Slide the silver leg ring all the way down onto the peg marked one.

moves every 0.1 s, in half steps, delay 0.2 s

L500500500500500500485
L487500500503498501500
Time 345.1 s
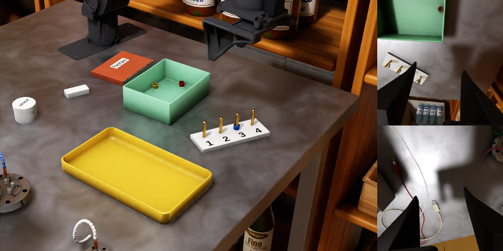C533 R423609371499600502568499573075 L523611480498600501568501574075

L468500499503496503471
L445508494506492506500
L425512491507490508485
L417514487507488508500
L413514489507488508492
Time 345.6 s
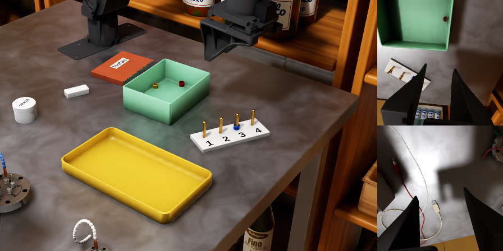C533 R423609371499600502568499573075 L515614479494600505565501576029

L421516494510488511500
L428518500515488514500
L449512501513488512500
L469506496510490511500
L484504497507492508500
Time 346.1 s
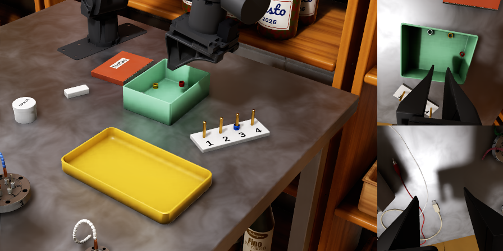C533 R423609371499600502568499573075 L499617478485598513558498582021

L492504496
hold
hold
L498504494
L497516492500500500500
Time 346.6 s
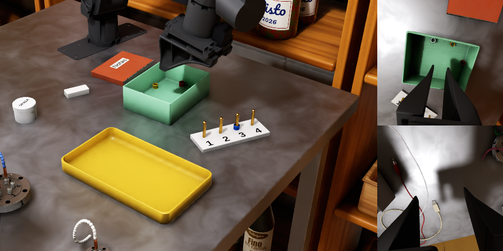C533 R423609371499600502568499573075 L497617478482597515555497583021

L495532491501500496500
L491546486500500494500
L488552485500500494500
L492542484495500491500
L495528485492498490500
L497518491492498490500
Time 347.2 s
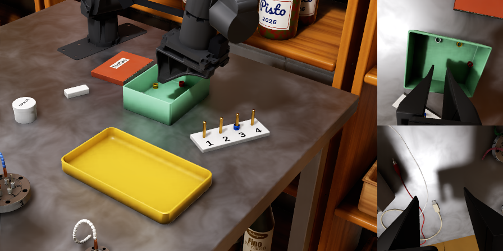C533 R423609371499600502568499573075 L496624475486598513556497583021

L498508494495500491500
L499500498495500493500
hold
hold
hold
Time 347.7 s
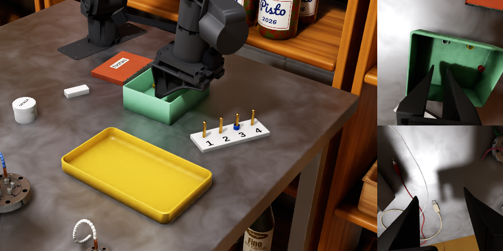C533 R423609371499600502568499573075 L496628473491599509555498583021

L488500502497500499500
L477506506
L471510513498498501500
L469510515
L467510516
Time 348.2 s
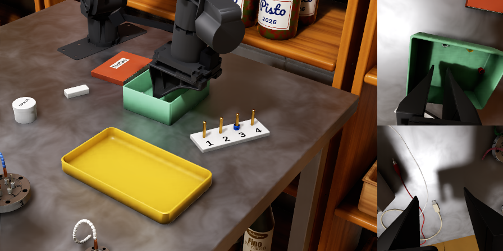C533 R423609371499600502568499573075 L493629474491599509556498583021

L467508514497500499500
L472506512
L483504506497500499496
L491506503498498501500
L493508505501498502500
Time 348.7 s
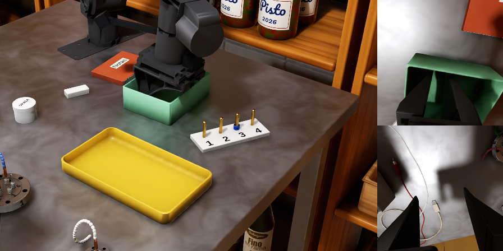C533 R423609371499600502568499573075 L487632478491599509555498583019

L495506504
L496504501501500502500
L496504499501500502491
hold
L497504499501500502497
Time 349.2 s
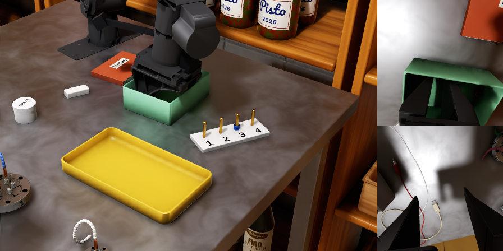C533 R423609371499600502568499573075 L487633479490599509555497583009

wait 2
L505492496
L514480491
L523462481500502500500
L534450475499504496500
L544440463498508494500
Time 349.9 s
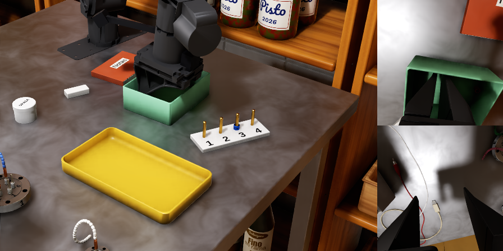C533 R423609371499600502568499573075 L489630477490599510555497583009

L553436453498510494500
L562452437498512494500
L566472430499512496500
L570492424499512496500
L571502426498510494500
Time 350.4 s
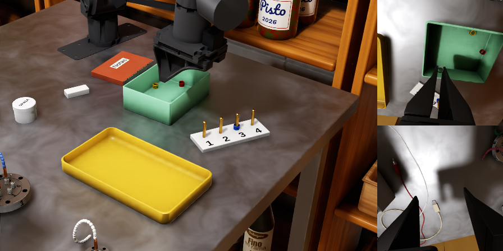C533 R423609371499600502568499573075 L500617465495600507561497579009

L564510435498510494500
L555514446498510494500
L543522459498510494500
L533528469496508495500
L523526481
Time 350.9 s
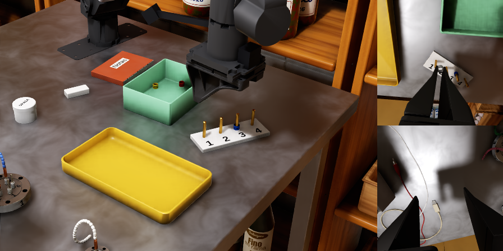C533 R423609371499600502568499573075 L513618450500600503567497574009

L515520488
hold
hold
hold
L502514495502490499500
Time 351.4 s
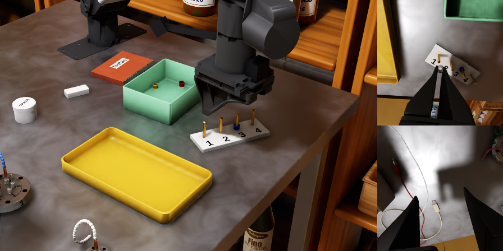C533 R423609371499600502568499573075 L515621447501600503568498573009

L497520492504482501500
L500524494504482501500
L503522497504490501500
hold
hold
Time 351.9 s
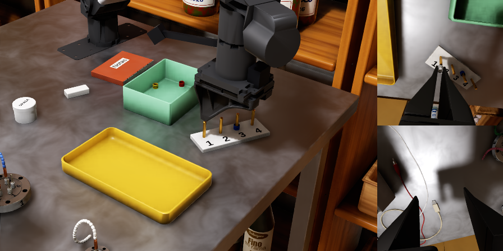C533 R423609371499600502568499573075 L514624447499600505562497579009

L504508499
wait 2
L499512504505502502500
L499516509506504504500
L503520508505504502500
L504524501
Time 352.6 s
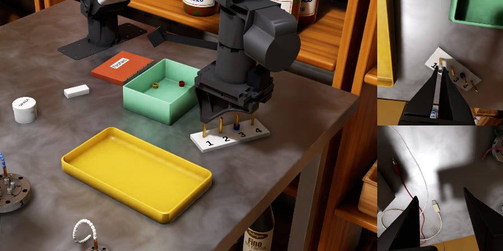C533 R423609371499600502568499573075 L514625447498600506562496578009

hold
L501520502
hold
hold
L501520502503498503500
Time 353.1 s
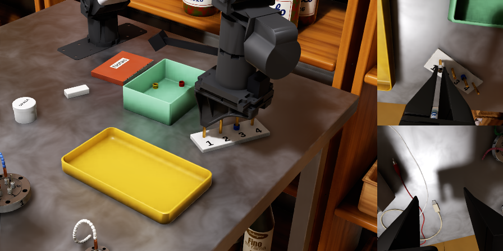C533 R423609371499600502568499573075 L514626447498600507563496577009

L500528500505498502500
L498534501506498504500
L499534503506498504500
L498530501505498502500
L500526500
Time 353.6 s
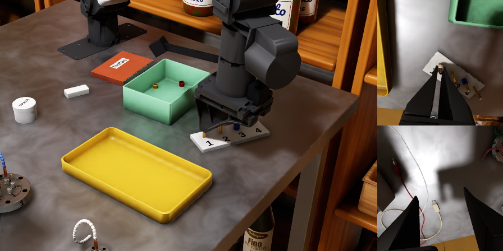C533 R424609371499600502568499573075 L514630447496600509563495578009

L501524502
L499524504505498502500
L499522504
hold
hold
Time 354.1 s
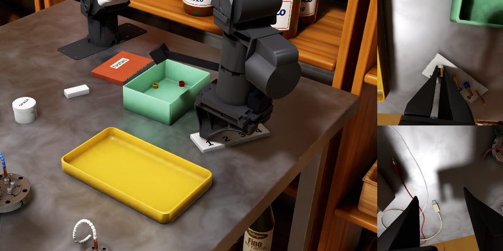C533 R423609371499600502568499573075 L514632447496599510563495578009

L501508502500500500510
L503500501
hold
L501496502
L502486499
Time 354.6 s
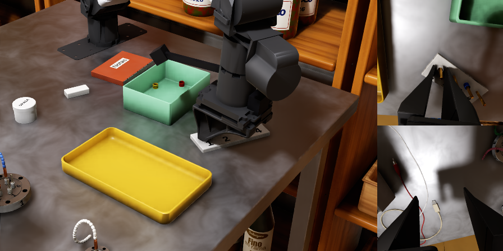C533 R423609371499600502568499573075 L514632447496599510563495578019

L499472498497500499500
L500450500492498496500
L500430506487496494500
L493412515485498495500
L485410529488500496500
L479426537493502498500
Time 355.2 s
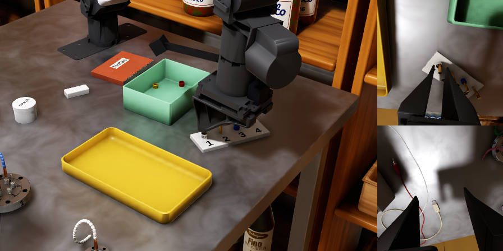C533 R423609371499600502568499573075 L514625448498600507562496578019

L475448543
L477466538
L483476529501500502500
L492482518
hold
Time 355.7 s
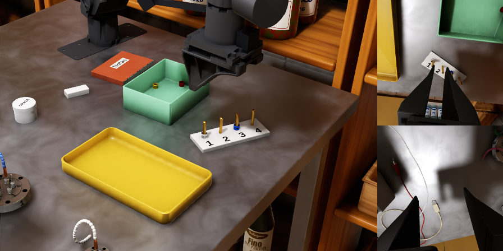C533 R423609371499600502568499573075 L510612455499600503563498578019

hold
hold
hold
hold
hold
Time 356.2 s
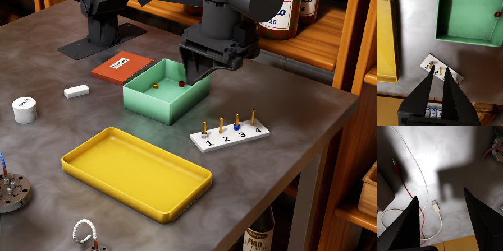C533 R423609371499600502568499573075 L509612456499600504563498578019

hold
hold
hold
hold
hold
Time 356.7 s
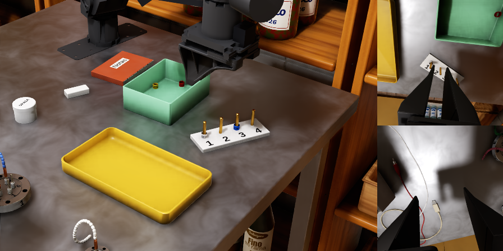C533 R423609371499600502568499573075 L509612456499600504563498578019

done
